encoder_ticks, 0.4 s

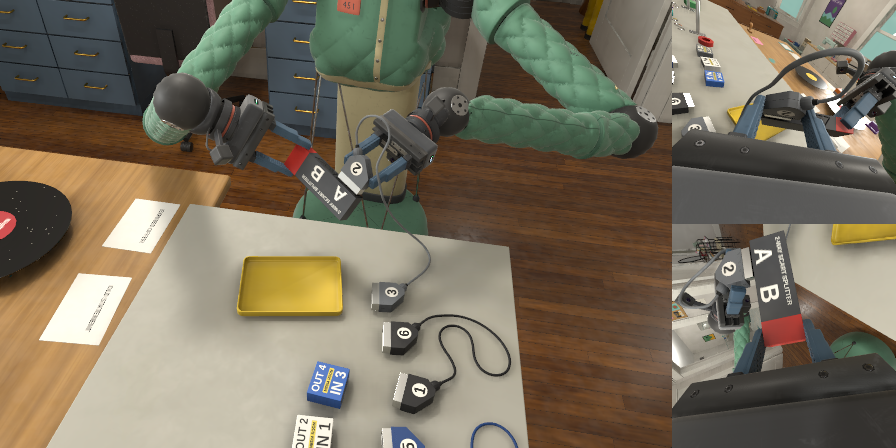R joints 59 17 -36 86 -77 94 31, 818 40 171, -31 79 -53, 32 -44 -84, 49. L joints 56 54 -53 120 -150 36 -121, 838 167 185, 84 -52 -16, -48 -84 24, 50. Torso joints 544. Camera 1565 314 715, -73 -19 -66, -28 96 3
2724,2244,1640,3027,1171,3119,2401,49,2686,2660,1447,3413,343,2459,666,50,544

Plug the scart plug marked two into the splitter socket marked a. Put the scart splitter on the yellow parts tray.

2723,2243,1641,3027,1171,3119,2400,39,2692,2660,1440,3408,353,2454,657,40,544
